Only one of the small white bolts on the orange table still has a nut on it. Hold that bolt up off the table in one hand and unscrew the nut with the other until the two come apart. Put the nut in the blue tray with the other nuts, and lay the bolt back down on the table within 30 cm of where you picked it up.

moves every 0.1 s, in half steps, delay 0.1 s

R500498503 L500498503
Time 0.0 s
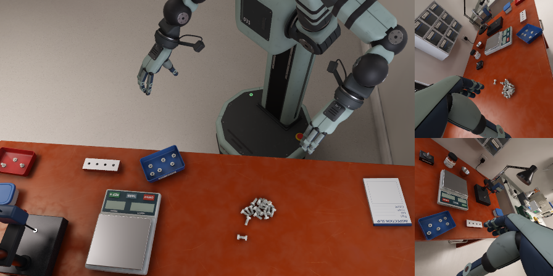C559 R456683405499600501422500437081t513490603i518589604m503590605r489590602e477631487 L557686360500600500578500563081t513510603i518411604m503411605r489410602e551617425

Lm500501500
Li498500500m500516499r500509501
Li497500500m500537488r500536496
Li496500500m501548468r502554473
Li497500500m502537463r502545457
Li498500500m502517472r502523461
hold
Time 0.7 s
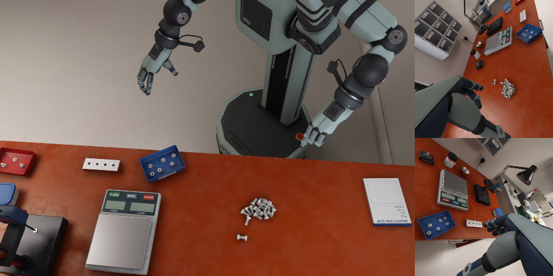C559 R456683405499600501422500437081t513490603i518589604m503590605r489590602e477631487 L557686360500600500578500563061t513510603i513411604m505463570r491467565e551617425

Lm500502494r500501493
Lm500500496r500500496
Rm500499500 Lr500499497
Ri498500500m500484499r500491501
Ri496500500m500463488r500464495 Lm500500499
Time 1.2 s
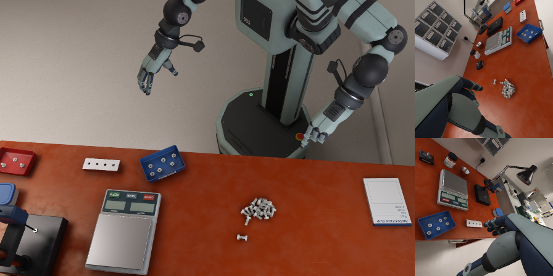C559 R456683405499600501422500437081t513490603i518589604m503589605r489590602e477631487 L557686360500600500578500563061t513511603i513411604m505463563r491467556e551617425

Ri496500500m501452468r502446473
Ri497500500m502463463r502455456
Rm502483472r502478459
Rr501496477
Rm500498494
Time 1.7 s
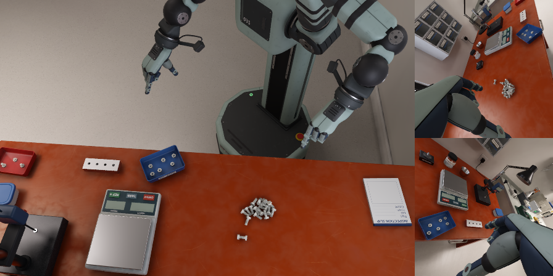C559 R456683405499600501422500437061t513490603i513589604m505537568r491533560e477631487 L557686360500600500578500563061t513511603i513411604m505463562r491466556e551617425

Rm500500496r500500497
R499500504498502499500t500503501i500497501 L497502500t500496501i500503501
R499502504496504495500t500507501i500493501 L493506495500496500500t500493501i500507501
R498504506494510491500t500510501i500490501m500500499 L485512487500492500500t500491499i500510498
R495504507490516486500t500511500i500490500 L473520479500490500500t500490494i500511493
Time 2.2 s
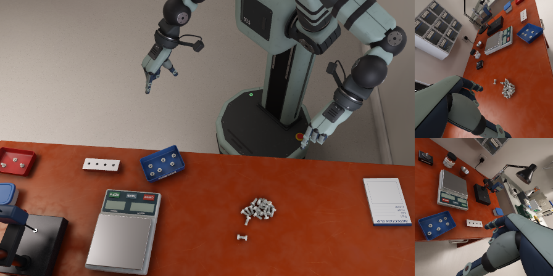C559 R456684406503600498420501440051t513496605i513582605m505537563r491533555e476632488 L555688358500600500576500565050t513504604i513419605m505463562r491466556e550618424

R493506507488520482500t500511500i500490500 L466528472500486500500t500489489i500510489
R493508507486522478500t500511500i500490500e481502513 L461534465498482499500t500489488i500509489
R493508510486524475500t500511500i500489500 L459536461498482499500t500490491i500509493
R495508511486524475500t500511500i500489500 L459538461500482500500t500490495i500509496
R496510509487524476500t500510500i500488500 L460538463499480502500t501490498i501510499
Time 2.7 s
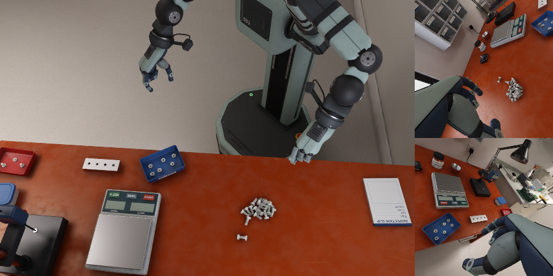C559 R454686406520597485411511456029t513510604i513568605m505537562r491533555e469633492 L545697349501600500566500575028t513489592i513433592m505463562r491466556e540624419

R494510508486524478500t500509500i500495500 L460536463499480502500t501495500i501505500
R494508508484524477500t500507500i500496500 L459536461498482499500i501505500
R493508510484524477500t500503500i499497500 L457536463498482499500
R495510511486524475500t500499500i500499500 L457536463500482500500i500502500
R496510509486524475500t501508498i501490498m500500499r500501499 L459536461500482500500t500498499e465542480
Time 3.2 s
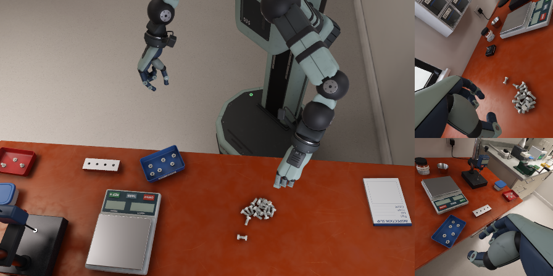C559 R453688407535587465407527475014t513521605i513558605m505537562r491533555e459637498 L533707337500600500551500586017t514482591i514442592m505463562r491466556e531633414

R496510509486524478500t500501500i500499500m500500501r500501500 L460536463500480500500t500500499i500501500r500500499
R496510509486524478500t500506499i500495499m500500499 L459536461497480500500t500497499i501504499m500500499
R496510509486524475500t500512497i501490497m500500498r500500498 L459536461497482500500t500499500i499500500m500500501
R496510509486524475500t499498501i499502501m500500501r500500501 L460536463500482500500t500498500i500501500m499500500
R496510509486524478500m500500501 L460536463500482500500i499498500m500500501
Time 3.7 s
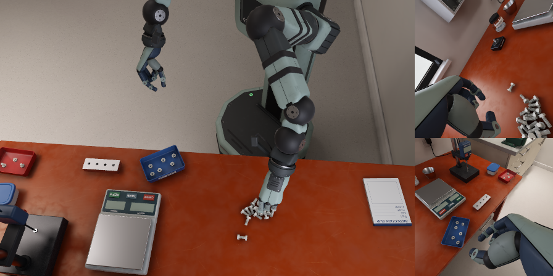C559 R452691408543572445412546491001t513529603i514549603m505537561r491534554e450643504 L521718326500600500535500594014t514480590i514444591m505463562r491466555e524644409

R497510508486524478500i499508502 L459536461498482499500
R497510508484524477500t500496500 L464538465498482499500i500499500
R496512509486524475500 L468544468499484502500
R499510509486524475500 L476546478499490502500
R499510509486524478500 L486544488500494500500
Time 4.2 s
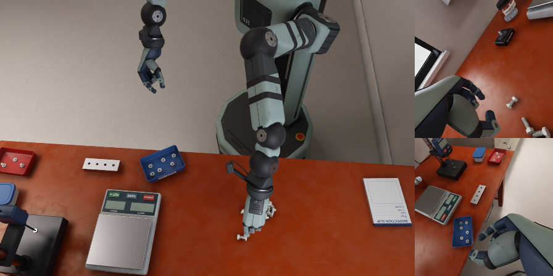C559 R451694409542553426424565503012t512522604i513556605m505537562r491534556e443650510 L511730315500600500520500598014t514479590i514442591m505463563r491466555e521655403

R499510509488522479500 L495536494498496499500
R498510506487520481500 L498526499
R499506504490516486500 L500512503
R501504506494510491500
R502502504496504495500
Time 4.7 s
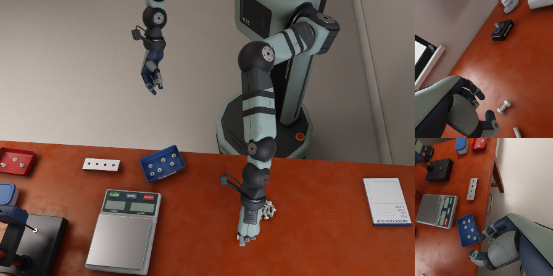C559 R450696410534537414437577508012t512522604i513557605m505537562r491534556e439655514 L509738314500600500517500598014t514479590i514442591m505463563r491466555e520659401

R500500503500502497500
L500498503
hold
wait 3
R502498504 L502496504
hold
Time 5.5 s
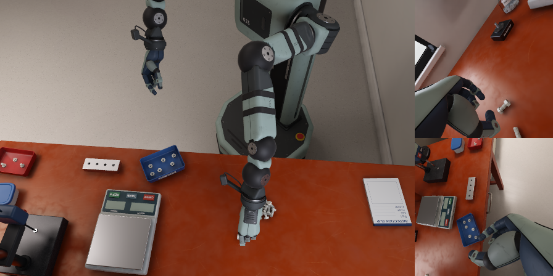C559 R450696410534536413439579509012t512522604i513557605m505537562r491534556e439655514 L509738314500600500517500598014t514479590i514442591m505463563r491466555e520659401

R502498504
hold
hold
L502512501
L504526498
L508538496
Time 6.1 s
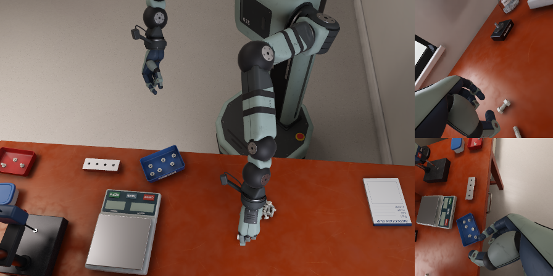C559 R450696410534536413439579509012t512522604i513557605m505537562r491534556e439655514 L510740314500600500517500598014t514479590i514442591m505463563r491466555e520661401

L508546496e499538484
L504540498e496538488
L502530501
L500520503500498500500
L502512504
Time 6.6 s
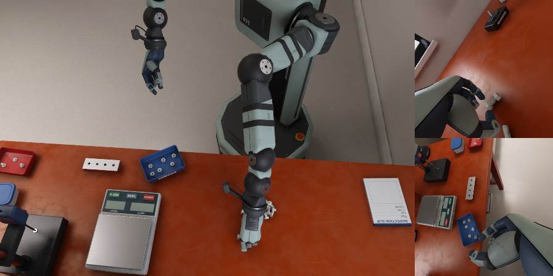C559 R450696410534536413439579509012t512522604i513557605m505537562r491534556e439655514 L510750313500600500517500599014t514479590i514442591m505463563r491466555e520668398

hold
L502500501
hold
hold
L500500503
L500502503
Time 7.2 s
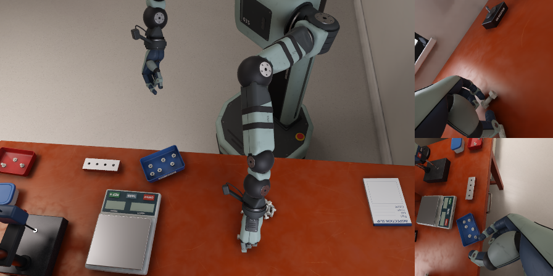C559 R450696410534536413439579509012t512522604i513557605m505537562r491534556e439655514 L511752313501600500517500599014t514479590i514442591m505463563r491466555e520669398

L500502503
hold
hold
L503500500t500497500i500503500
L504500498t501495500i501505500
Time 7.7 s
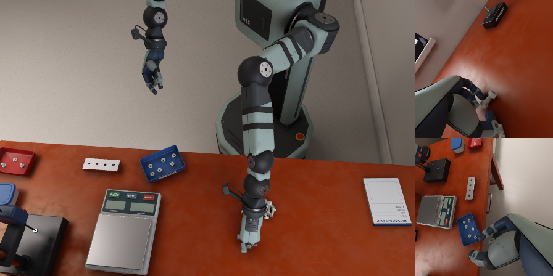C559 R450696410534536413439579509012t512522604i513557605m505537562r491534556e439655514 L511752313500600500517500599014t514479590i514443591m505463563r491466555e520669398

L504498498
Li500504500
Lt500498500i500504500
L500498503i500504500
Lt500498500i501504500
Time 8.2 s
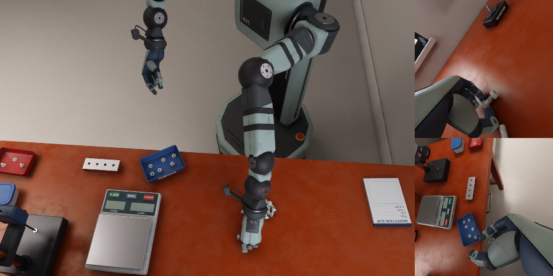C559 R450696410534536413439579509012t512522604i513557605m505537562r491534556e439655514 L511752312501600500517500599006t515474590i515449591m505463563r491466555e520669397

Lt500500499i500501499m500500499
Lt500498498i500502498m500500497r500499498
Lr500500497
Lt500496499i500503500m500500497
Lm500500497r500500498
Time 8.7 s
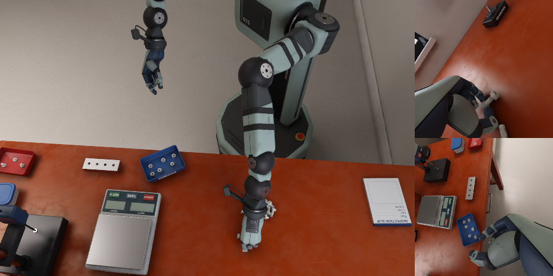C559 R450696410534536413439579509012t512522604i513557605m505537562r491534556e439655514 L511752312501600500517500599004t515474589i515450590m505463560r491466553e520669397

Lr500500498
Lt501496499i501504499m500500497r500500498
R500498503502502494500 Lt501495498i501505498r500500498
R500498503512514465500 L502496501t501493497i501506497m500500497r500499498
R502498501524526434500e505512465 L502492501i501506497r500499498
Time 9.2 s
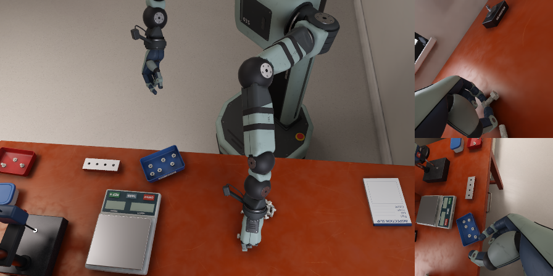C559 R450696411534536413444582512012t512522604i513557605m505537562r491534556e440655513 L511752312501600500517500599003t515473590i516451591m505463556r491466550e520669397

R502498501530532418500 L502484501t501492497i501507497m500500498r500499498
R500500503531534417500 L500478503m500499498r500499498
R502498504531534417500e514504459 L500464503
R502498504531534417500e516498463 L498452506r500499499
R502496504530532418500 L490446518500504503500
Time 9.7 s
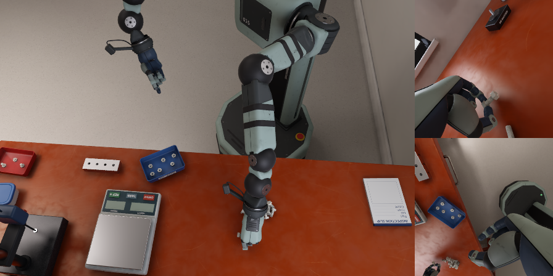C559 R450696410533536413523586545012t512522604i513557605m505537562r491534556e442657503 L511746312501600500517500599003t515472590i515452591m505462553r491464547e520664399

R502498504530532418500e508524464 L481446531504512505500
R502500504531532417500 L465452551505522506500
R502500504531532417500e494548481 L453460567507528507500
R502500504530534418500 L445464576508532510500
R501500506530534418500e477582508 L445466579509534511500
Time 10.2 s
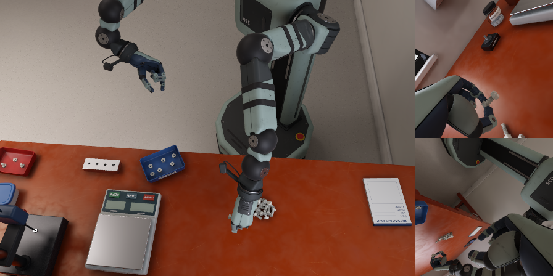C559 R450696410534537413586525544012t512522604i513557605m505537562r491534556e441669497 L502733325495600505534497594003t515473590i515452591m505462553r491464547e519652407

R502502504528530425500 L450470572509530508500
R503502502525526432500e483594520 L454472566507528507500
R506502499518520449500 L454472566508528510500
R505502496508512474500 L451470571508530510500e497486522
R513504485 L446468577508532510500e494488523
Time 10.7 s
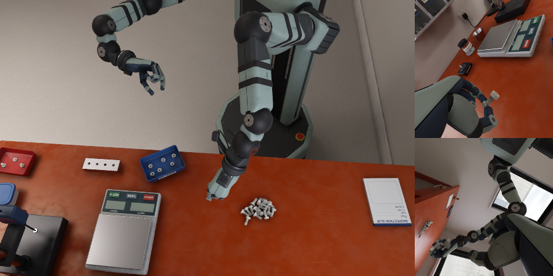C559 R450696410534536413590462520012t512522604i513557605m505537562r491534556e437691502 L487725344489598514560495580003t515473590i515452591m505462553r491464547e518645415

R519510469 L445468579510534510500e499486519
R520516458 L445468576510534510500e501488513
R523520450 L445466576509534511500e508484510
R523518450 L446468577509532511500e514480505
R521518456 L447468575508532510500
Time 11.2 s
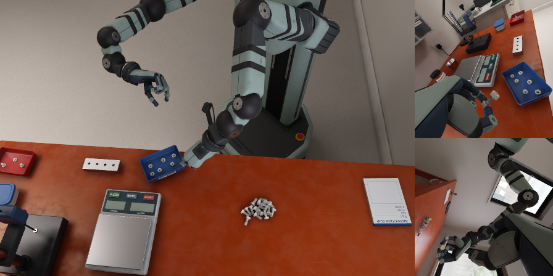C559 R455701399534536413590461519012t512522604i513557605m505537562r491534556e443688491 L472717366487596526583496556003t515473590i515452591m505462553r491464547e519640421

R518514464 L455470564506528509500
R513510478 L467480548505520506500
R508504489 L481488528505512503500e506498492
L494494513
hold
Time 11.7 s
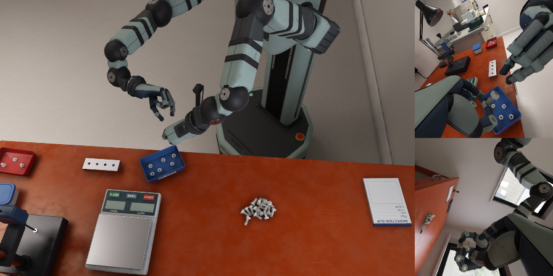C559 R457704391534536413590461519012t512522604i513557605m505537562r491534556e448686484 L462711379487593533592499539003t515473590i515452591m505462553r491464547e520638421

R505498503499500502500
hold
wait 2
L502500501
R505500503
hold
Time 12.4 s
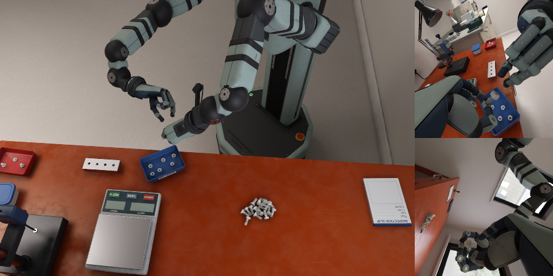C559 R458704391534536413590461519012t512522604i513557605m505537562r491534556e448686485 L462711379487593534592499539003t515473590i515452591m505462553r491464547e520638421

R504498505 L502498501
R504498505
hold
R506500502499498504500
R510502500498496510500
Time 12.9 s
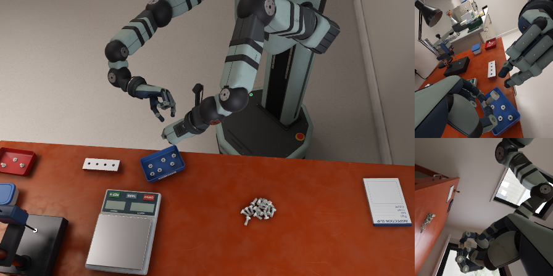C559 R458704391534536413590462520012t512522604i513557605m505537562r491534556e448686484 L462711379487593534592499539003t515473590i515452591m505462553r491464547e521638421

R516504494493492517500
R518504491491490523500
R515506489492494519500
R514506488495496511500
R510506490
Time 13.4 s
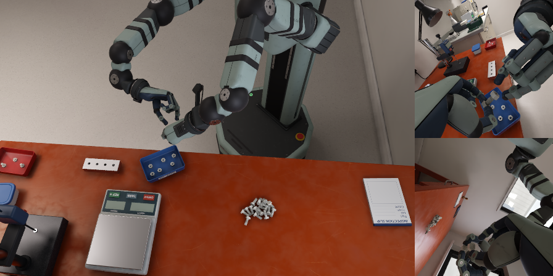C559 R461706388534536413593477527012t512522604i513557605m505537562r491534556e451683480 L462711379487593534592499539003t515473590i515452591m505462553r491464547e521638421

R507502493
R506500499
hold
hold
hold
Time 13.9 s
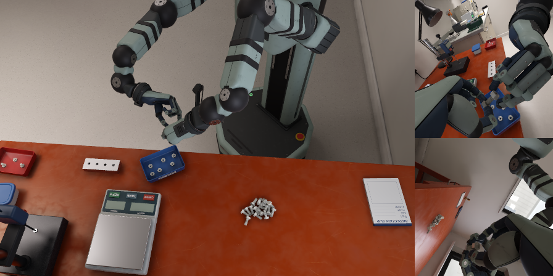C559 R462707386534536413594479528012t512522604i513557605m505537562r491534556e453683479 L462711379487593534592499539003t515473590i515452591m505462553r491464547e521638421

hold
R503500502499500502500t500503500i500497500
Rt500505500i500495500
R502498504500498503500i500495500
R502498504499498504500t500504500i500495500
R502498504496498509500t500503500i500495500
R502498504492494519500t500504500i500495500
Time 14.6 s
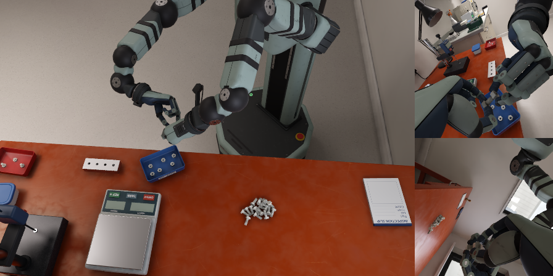C559 R462707385534536413594483530004t512527604i513550606m505537562r491534556e453682479 L462711379487593534592499539003t515473590i515452591m505462553r491464547e521638421

R504496505481480548500t500499500
R505496503471468577500t500504499i501495498m500500499r500500499
R505496503466464591500t501508497i502491496m500500497r500500497
R505496503466464591500t501510497
R502498504467464586500t501510497m500500497
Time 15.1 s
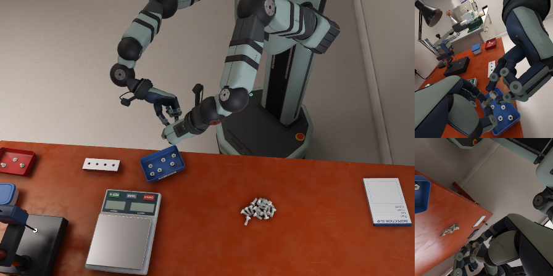C559 R463707385534536413575546548003t513527604i514548605m505537561r491534554e455666480 L462711379487593534592499539003t515473590i515452591m505462553r491464547e521638421

R499498504470466582500m500500497r500500498
R500498503472470575500i501492498r500500498
R503496502471472573500m500500497r500500498
R502496504472472571500
R502496504472472571500m500500497r500500498 Lt502493497i501506497
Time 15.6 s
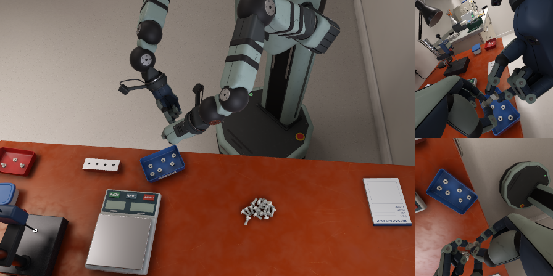C559 R462707386534536413505592540003t513528604i514549606m505537557r491534551e457650486 L462711379487593534592499539003t514473590i515452591m505462553r491464547e521638421

R502498501472472571500
R502498501472472571500
R503498502472472571500m500501498r500501498
R503498502474472569500
R502498501474472569500
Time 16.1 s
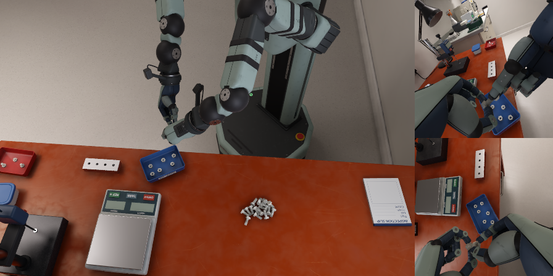C559 R462707386534536413437577508003t513528604i514549606m505537554r491535549e463640489 L462711379487593534592499539003t515473590i516452591m505462553r491464547e521638421

R503498500473474567500
R503498500474476562500t501508498r500501499
R502498501476476559500
R502498501479478554500
R503500502480478550500
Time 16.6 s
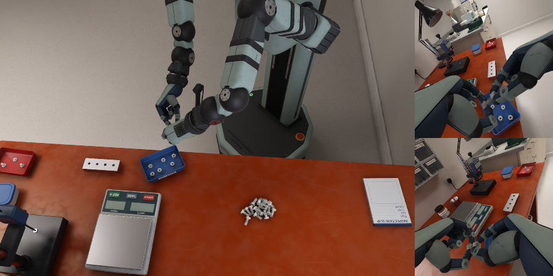C559 R462707386534536413407525474003t513528604i514549606m505538553r491536547e467639487 L462711379487593534592499539003t515473590i516453591m505462553r491464547e521638421

R503500502480478550500
R502498501479480551500
R502498501479480551500
R503500502480478550500e498532474
R503498502480478550500e480544479 Lt503492496i501505498
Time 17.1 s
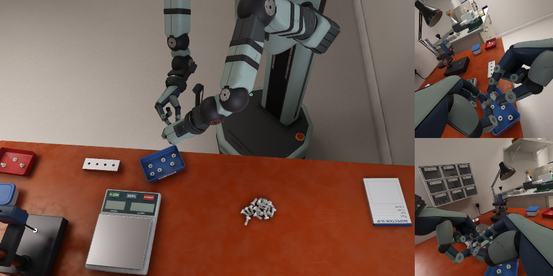C559 R462707386534536413414474456003t513528604i514549606m505538553r491536547e469643481 L462711379487593534592499539003t515473590i516453591m505462553r491464547e520638421

R500498503480478550500e480552476
R503498502480478550500e480558476
R505498503479478551500e470566484
R505498503479478551500e460570494
R505500503480478550500e456568504
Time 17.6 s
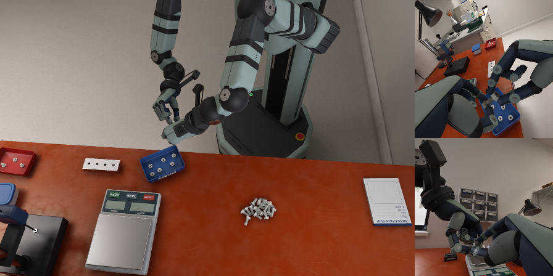C559 R462707386534536413447431451003t512528604i514549606m505538553r491536547e462658477 L462711379487593534592499539003t515473590i516452591m505462553r491464547e521638421

R502500504480480550500e456566511
R502498504479480551500e459560517
R502498504480480550500e462558520
R502498504480480550500e470558515
R500500503482480551500e476554513
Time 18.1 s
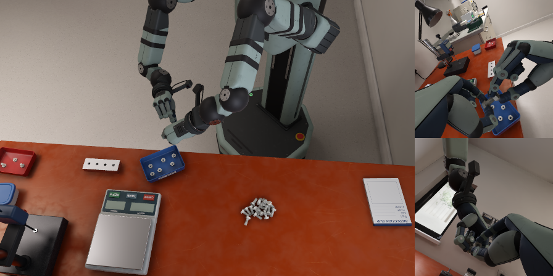C559 R462707386534536413495408461003t512528604i514549606m505538553r491536547e452674481 L462711379487593534592499539003t515473590i516452591m505462553r491464547e521638421

R500500503482478551500e482554512
R502500504483478549500t503508498e485554511
R502500504481480548500e492552504
R503498502481480548500e500552500
R503500502483480549500
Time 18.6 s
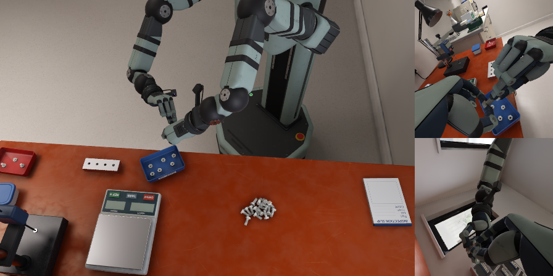C559 R462706386534536413545412482003t513528604i514549606m505538553r491536547e449686483 L462711379487593534592499539003t516473590i516452591m505462553r491464547e521638421

R503500502483480549500e522570486
R505500503482480551500e527564482
R501502506483480549500e526542484
R503502507483480549500
R504498508481480548500
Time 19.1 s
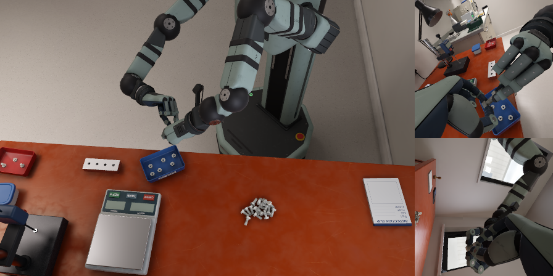C559 R462707385534536413581442508003t514528604i514549606m505538553r491536547e454698479 L462711379487593534592499539003t516473590i516452591m505462553r491464547e521638421

R504498505483480549500
R505498503482478551500
R505496503479478554500
R505496503477474564500
R504496505473470574500
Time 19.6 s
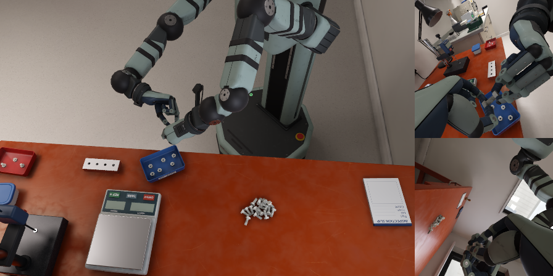C559 R462707386534536413594491533003t514528604i514548606m505538553r491536547e458691475 L462711379487593534592499539003t516473590i516452591m505462553r491464547e520638421

R505496503469466583500e510454490
R503496502469466583500
R504496505481478552500
R504498505493492517500
hold
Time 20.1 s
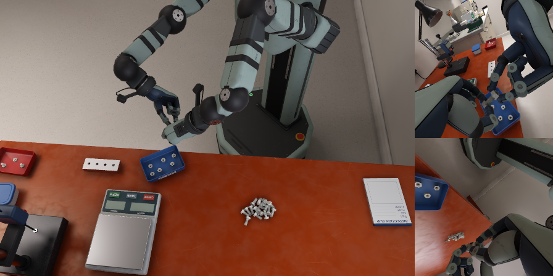C559 R462706386534536413568554549003t514528604i514548606m505538553r491536547e460684472 L462711379487593534592499539003t516473590i516452591m505462553r491464547e521638421

R501500506500500500500
Rt499508498
Rt499506498i500493498
R504498505501502498500t500502499i500498499
R502498504t501500500i500501500
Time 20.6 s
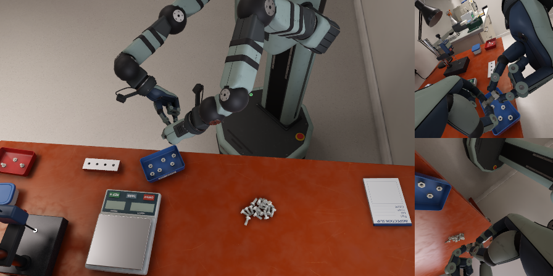C559 R462707386534536413568554549004t514527605i513548606m505538553r491536547e460684472 L462711379487593534592499539003t516473590i516452591m505462553r491464547e521638421

R502498504500502497500t501500500
R502498504502502494500t501500500i500501500
R502500504509508477500t500499500i500501500
R504500505514518459500t500497500i500504500
R504500505523528436500t499494500i499507500m500499502r500499502
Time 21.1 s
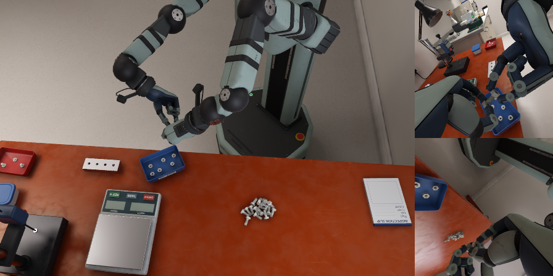C559 R462707386534536413580537547007t515524605i514550606m505538553r491536547e458684474 L462711379487593534592499539003t517473590i516452591m505462553r491464547e521638421

R501500506530534418500t498494500m500500504r500499504 Lt500492497i501506497
R501500506530532421500t498497500m500499507r500499504
R502500504528530429500t499500500r500499505
R504498505524528434500t500502500m500501503r500499504
R504498505521526439500t500502500m500500502r500499504
